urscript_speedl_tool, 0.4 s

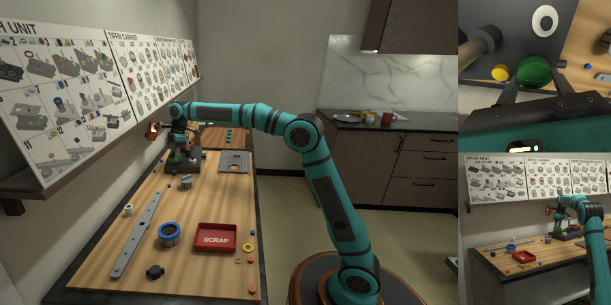R -254 489 1022, -18 98 -7, 39 0 -92, 63. Camera 579, 1 42 91, 100 -2 0

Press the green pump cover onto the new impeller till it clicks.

speedl(in_tool([0.006, 0.000, 0.034, 0.00, 0.00, 0.00]), a=5)
rq_move(128)
